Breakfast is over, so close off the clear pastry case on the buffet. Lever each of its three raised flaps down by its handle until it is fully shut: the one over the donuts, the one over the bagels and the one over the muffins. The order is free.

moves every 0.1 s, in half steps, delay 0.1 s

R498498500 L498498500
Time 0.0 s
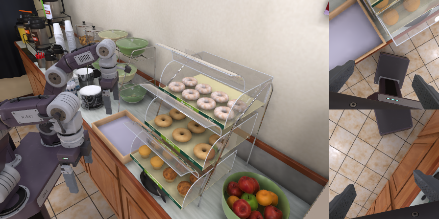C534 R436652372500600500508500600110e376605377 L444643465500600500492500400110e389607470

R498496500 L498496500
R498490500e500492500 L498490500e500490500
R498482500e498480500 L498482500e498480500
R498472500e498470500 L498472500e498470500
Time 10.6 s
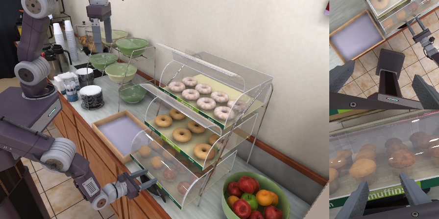C534 R491712424574524563565500424060e418637381 L443574465500600500492500400110e389537470

R494498499
L498498502
hold
R492492497
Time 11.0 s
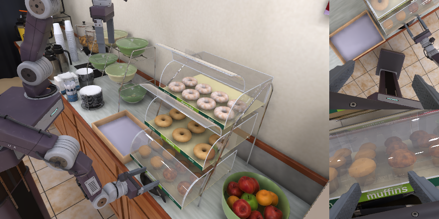C534 R491712425574526563565500424090e419634381 L445574466500600500492500400110e389537470

R491474495
R489454491500500502500
R489428489
R489408489498500502500
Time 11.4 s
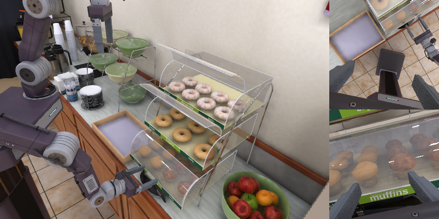C534 R489707423574526562565500424090e422628380 L443574465500600500492500400110e389537470

R491394493
R494390499498498502500
R498388502
R500388504
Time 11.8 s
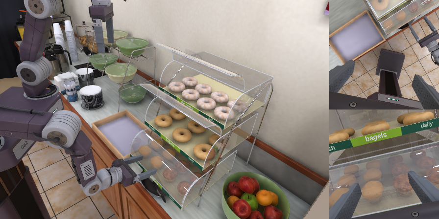C534 R487687422573529562565500424090e426605379 L444574466500600500492500400110e389537470

R505388507500500502500
R509390509498500502500
R512390513
R512390513498498500500
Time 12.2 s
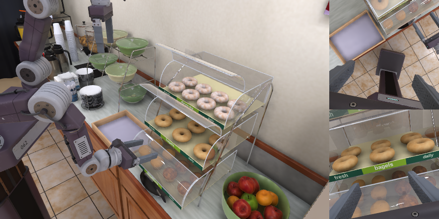C534 R489664423573530561564500424090e423582381 L444574465500600500492500400110e389537470

R514392514498498502500
R516392516
R518394520500500502500
R523396522498500502500
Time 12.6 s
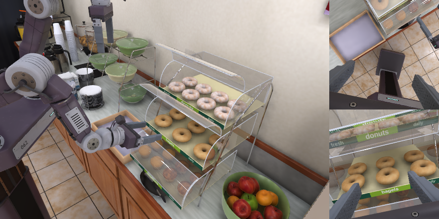C534 R492642426572532562565500424090e413563382 L444574466500600500492500400110e389537470

R527398527
R534402532498500500500
R543420539
R548442545
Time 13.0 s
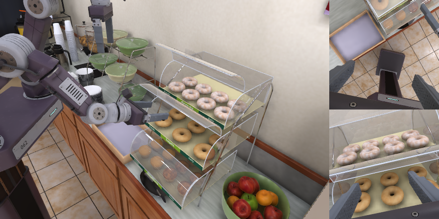C534 R498620432571534561565500424090e404553384 L444574466500600500492500400110e389537470

R543474543500500500500
R536500536
R523508523
R511506511
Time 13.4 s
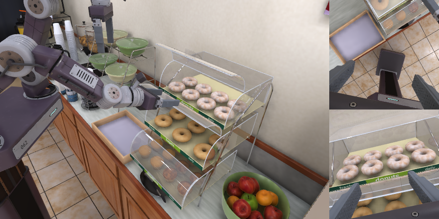C534 R508614440571535561565500424090e407556388 L444574466500600500492500400110e389537470

hold
L494498497
hold
R498500498500500500461
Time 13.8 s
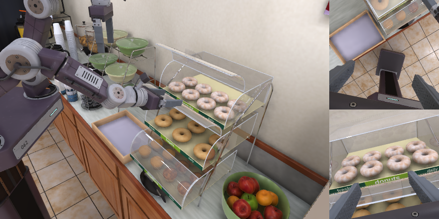C534 R510615442571534561565500424090e408557389 L444574466500600500492500400110e388537470

R498500500
R500500500
hold
hold
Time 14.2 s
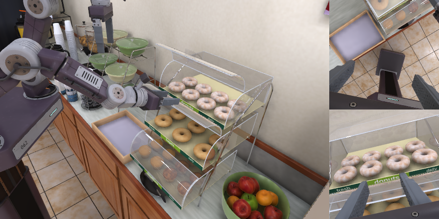C534 R510615441572535561565500424059e408558389 L444574465500600500492500400110e389537470

hold
hold
R487512493502500498500
R476530483504500498500
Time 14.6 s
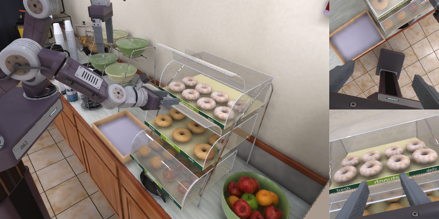C534 R510615441572534561565500424060e408558389 L444574465500600500492500400110e389537470

R465554474502500498500
R460572470502498498500
R465588474502500498500
R474598481502500498500
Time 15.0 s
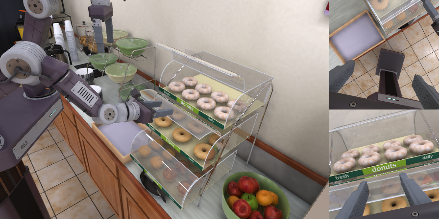C534 R505624436573529562565500424060e410559387 L444574465500600500492500400110e388537470

R485604490504500496500
R494606499504498496500
R505600509502500496500
R514594516502500498500
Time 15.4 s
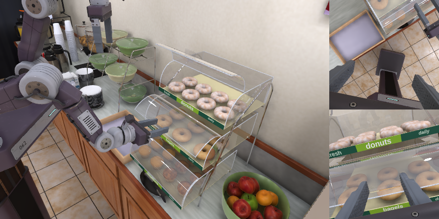C534 R501644433574523563565500424060e419573387 L443574465500600500492500400110e389537470

R519580522502500498500
R523566523502500500500
R521550524500500500500
R519538522500500500500
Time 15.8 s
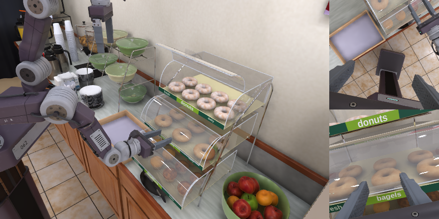C534 R506662438575518564565500424060e424592389 L444574465500600500492500400110e389537470

R514528518500500500500
R512522515
R512518515
R514522516
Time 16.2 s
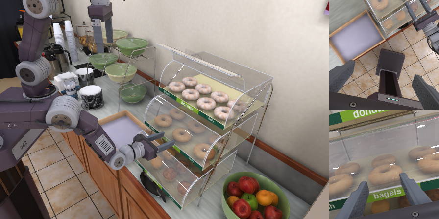C534 R509667440575516564565500424060e425602391 L444574465500600500492500400110e389537470

R512520517
hold
hold
hold
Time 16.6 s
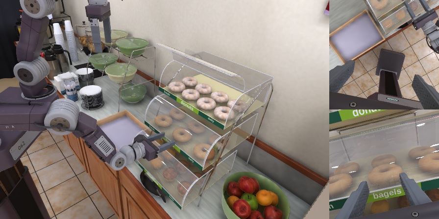C534 R509668441575515564565500424060e425605391 L442573464500600500492500400110e389537470

hold
R505510507496500504520
R498502504496500504530
R498502502498500502500
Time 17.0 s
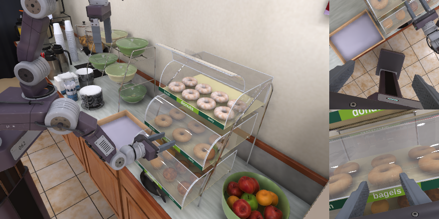C534 R509668441575517564565500424067e425604391 L443574465500600500492500400110e389537470

R498494500
L492496497
R489488493
R484464488
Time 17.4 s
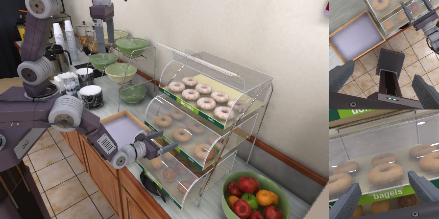C534 R510668441575517564565500424090e425602391 L444574466500600500492500400110e389537470

R482434484502500498500
R486406487504500496500
R491392491504500496500
R493386495504498496500 L498500500
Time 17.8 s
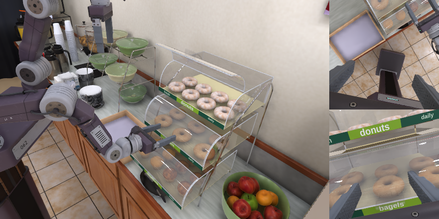C534 R507653439576515564564500423090e424591390 L444574465500600500492500400110e389537470

R494382499505498495500
R496382500505500495500
R500382502505500495500
R507384505504500496500
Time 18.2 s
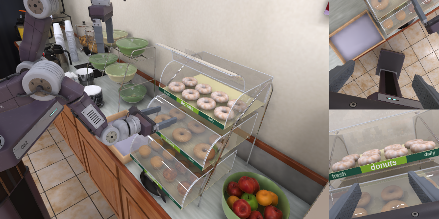C534 R506629438576511564564500424090e418573389 L444574466500600500492500400110e388537470

R509386509504498496500
R512386513505498493500
R514388516505500493500
R518388518
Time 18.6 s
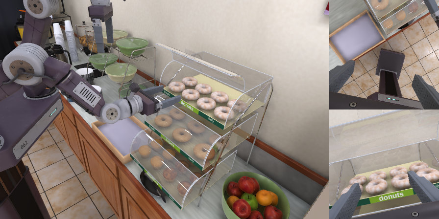C534 R509606441576506565565500424090e411560388 L444574465500600500492500400110e388537470

R520388520504500496500
R525390525505500495500
R530398531505500495500
R539414538504500496500
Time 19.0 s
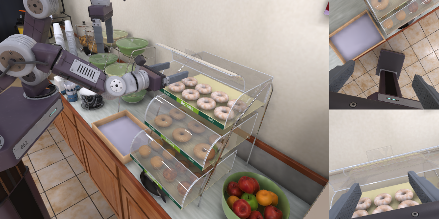C534 R514586445576503565565500424090e406555389 L444574466500600500492500400110e388537470

R545434541
R545462541
R538486536
R525498523
